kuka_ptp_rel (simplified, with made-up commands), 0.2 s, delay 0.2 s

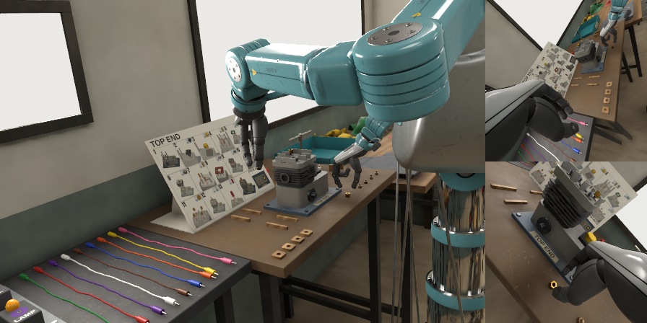R joints -4 50 -47 113 -9 -55 73, 304 -260 43, 0 0 -100, 100 -8 0, 16, tips 15 25 124, 15 68 125, 6 44 74. L joints 27 67 -33 117 82 -60 -20, 391 269 276, 0 0 -100, -57 82 0, 18, tips 15 -30 124, 21 -63 126, 4 -63 126. Torso joints 510. Base. Camera 85 1021 498, 39 -88 -26, -92 -38 -10

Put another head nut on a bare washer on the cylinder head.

R: PTP_REL {A1 -0.11, A2 -1.14, A3 -0.05, A4 -2.15, A5 -0.98, A6 1.24, A7 0.40}
R: GRIP(15.5)
L: GRIP(18.6)
